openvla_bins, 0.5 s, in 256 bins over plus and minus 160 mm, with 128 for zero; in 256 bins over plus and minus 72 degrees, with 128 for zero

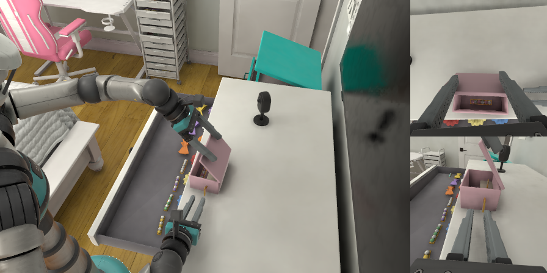R -22 181 888, 27 -45 85, 96 20 -20, 18. L 27 28 897, 66 61 45, -19 71 -68, 74. Camera 891, -1 -69 -72

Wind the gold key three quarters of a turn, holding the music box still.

128 128 128 128 128 128 57 104 147 157 129 104 114 235
